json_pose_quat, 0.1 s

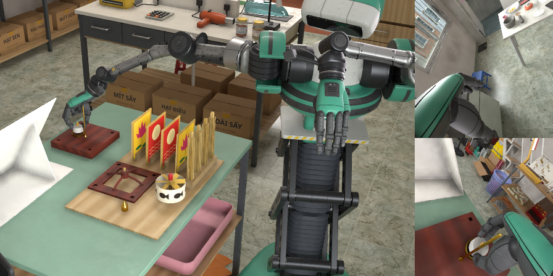R -99 -881 63, 10 -3 -99, 19 -98 5, 29, tips 15 24 124, 24 68 125, 6 68 125, -10 43 56, -22 42 51. L 489 -92 413, 0 0 -100, -100 0 0, 96, tips 15 12 123, 21 -106 124, 4 -106 125, -13 -107 122, -28 -104 102. Base. Camera 1643 -289 1056, -86 -5 -50, -8 100 3
{"right": {"position": [-0.099, -0.881, 0.063], "rotation": [0.021, 0.994, 0.098, 0.050], "gripper": 0.029, "thumb": [0.015, 0.024, 0.124], "index": [0.024, 0.068, 0.125], "middle": [0.006, 0.068, 0.125], "ring": [-0.010, 0.043, 0.056], "little": [-0.022, 0.042, 0.051]}, "left": {"position": [0.489, -0.092, 0.413], "rotation": [0.002, 0.707, -0.707, -0.001], "gripper": 0.096, "thumb": [0.015, 0.012, 0.123], "index": [0.021, -0.106, 0.124], "middle": [0.004, -0.106, 0.125], "ring": [-0.013, -0.107, 0.122], "little": [-0.028, -0.104, 0.102]}, "base": [0.000, 0.000, 0.000]}

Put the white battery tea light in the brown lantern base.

{"right": {"gripper": 0.014, "thumb": [0.017, 0.040, 0.120], "index": [0.022, 0.060, 0.123], "middle": [0.006, 0.060, 0.122], "ring": [-0.010, 0.043, 0.055], "little": [-0.021, 0.042, 0.051]}, "left": {"position": [0.488, -0.092, 0.413]}}
